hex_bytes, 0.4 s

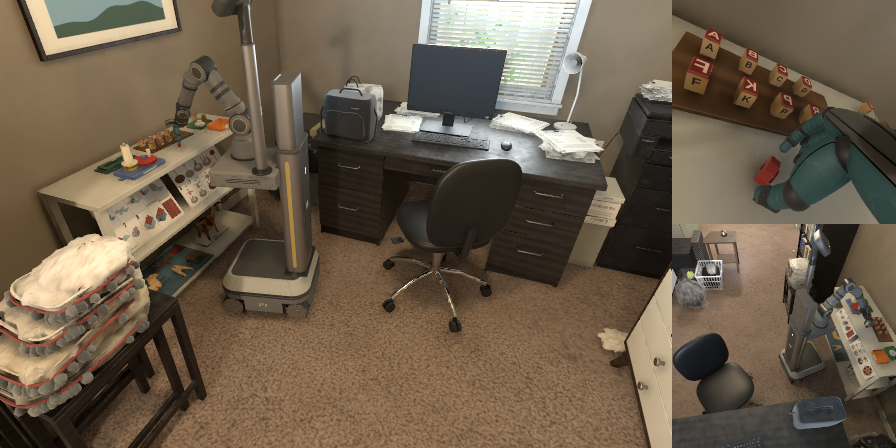R -825 805 1985, -12 99 -8, -52 1 86, 28, tips 12 11 104, 12 67 106, 5 37 62. Base. Camera 1644, 0 56 83, 100 0 0

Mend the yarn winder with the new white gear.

82A7FE7CD816224835A50800800800800800800800800800800800800
